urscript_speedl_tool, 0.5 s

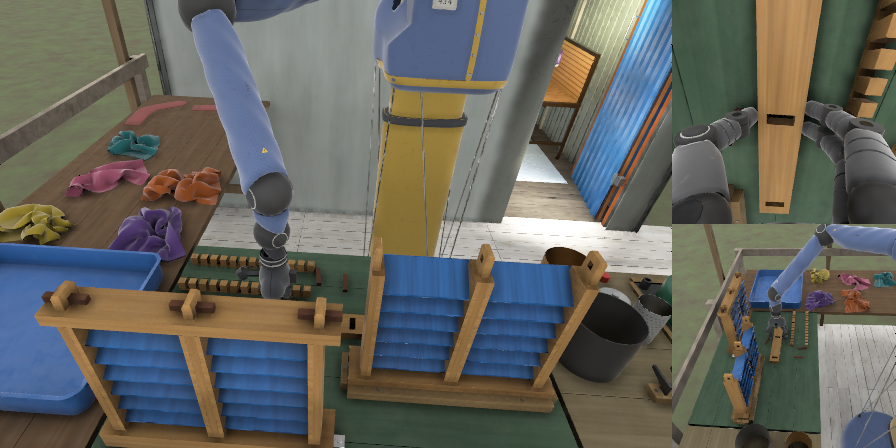R -115 786 677, 0 100 0, 4 0 100, 59, tips 0 -46 177, 15 36 178, -15 35 178. Base. Camera 1613, 2 59 81, 100 -4 0

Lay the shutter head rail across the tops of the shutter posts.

speedl(in_tool([0.000, 0.001, -0.036, 0.00, 0.00, 0.00]), a=5)
rq_move(189)
set_thumb([0.000, 0.052, -0.012])
set_index([0.000, -0.036, -0.008])
set_middle([0.000, -0.035, -0.008])
set_base([0.000, 0.000, 0.000])
